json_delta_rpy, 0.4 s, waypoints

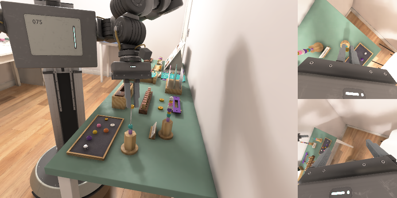R 415 -338 339, 63 29 -72, 14 -95 -27, 110. L 617 210 178, 37 -3 -93, -9 -100 0, 12. Base. Camera 1043 57 407, -82 39 -42, 39 91 9

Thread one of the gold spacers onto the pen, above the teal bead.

{"right": {"position": {"x": -0.4, "y": -0.1, "z": 0.3}}, "left": {"position": {"x": -0.6, "y": 0.1, "z": -4.9}, "grip": 0.00}, "base": {"forward": -0.1, "left": 0.0, "turn_left": 0.0}}
